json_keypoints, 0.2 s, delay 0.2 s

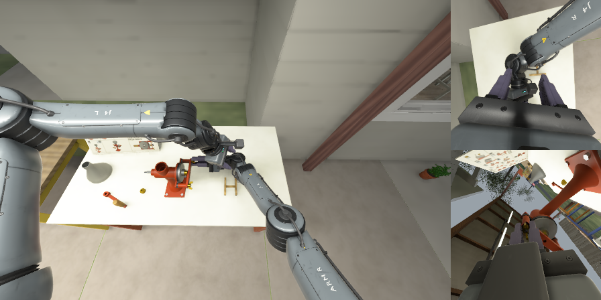R 522 235 190, -21 98 0, -59 -13 -80, 16. L 501 62 321, 23 -37 -90, -96 6 -27, 57. Base. Camera 227 15 831, 52 12 -85, 22 -98 0
{"right": {"points": [547.9, 117.7, 189.7, 533.1, 237.3, 204.1, 511.5, 232.5, 175.0]}, "left": {"points": [473.1, 105.8, 429.5, 464.1, 64.1, 310.9, 538.3, 59.6, 332.0]}, "base": [0.0, 0.0, 0.000]}

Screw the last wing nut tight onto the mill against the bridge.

{"right": {"points": [547.8, 117.7, 189.6, 528.6, 236.3, 197.0, 515.8, 233.5, 181.9]}, "left": {"points": [473.2, 105.8, 429.3, 464.2, 64.1, 310.7, 538.4, 59.6, 331.8]}, "base": [0.0, 0.1, 0.000]}
